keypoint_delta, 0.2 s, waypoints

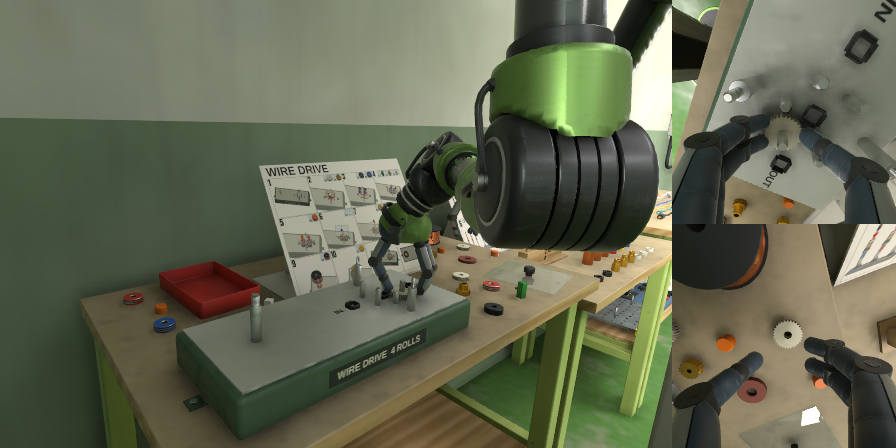R 385 300 1177, 0 100 0, 91 0 41, 41, tips 0 -30 146, 12 28 146, -12 28 146. L 123 284 691, 1 100 -1, -89 1 45, 29, tips 0 24 145, 12 -22 146, -12 -22 147. Base. Camera 360, 1 24 97, 100 -3 0

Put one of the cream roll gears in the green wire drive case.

R499531507504500501496500497t500501500i500500500m500500500 L499496502498501500506500496t500503500i500497500m500497500 B500500500
